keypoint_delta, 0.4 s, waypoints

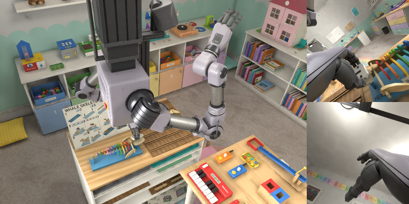R 326 424 1036, 64 -4 77, -1 -100 -4, 96, tips 15 -12 123, 26 105 124, 5 106 125, -16 106 122, -40 102 103. L -99 1259 1156, 16 94 -30, -40 34 85, 42, tips 15 -16 124, 23 -74 125, 5 -73 125, -12 -42 56, -28 -40 51. Base. Camera 1388, 1 64 77, 100 -2 0

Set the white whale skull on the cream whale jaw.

R500500500t500500500i500500500r500500500 L498504494512496495501507520t502484498i499507499m500509497r500499500l500499500 B500500500
